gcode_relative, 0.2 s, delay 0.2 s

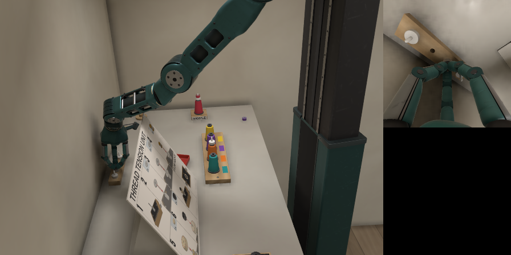R 509 -273 45, 10 4 -99, -6 100 4, 1, tips 0 -8 154, 8 5 154, -9 5 154. Base. Camera 426 949 822, -14 -87 -48, -98 19 -6

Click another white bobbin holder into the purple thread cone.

G91 G1 X0.0 Y0.0 Z0.0 A0.0 B0.0 C0.0 S5.4
M100 (thumb) 0.0 2.0 -1.2
M100 (index) -1.7 -1.4 -1.1
M100 (middle) 1.6 -1.3 -1.2
